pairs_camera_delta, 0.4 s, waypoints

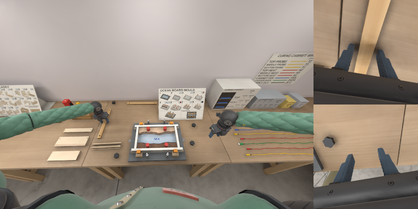R 411 220 746, 0 69 72, 99 -11 11, 50. L -484 162 975, 0 69 72, 100 -2 2, 47. Base. Head 0 46. Camera 832, 0 -69 -72

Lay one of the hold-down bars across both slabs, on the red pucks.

R: position x=+0 y=+0 z=+1 | L: position x=+0 y=+0 z=+1 grip=-40 | base forward=+0 left=+0 turn_left=+0.0 | head pan=+0.1 tilt=-0.1
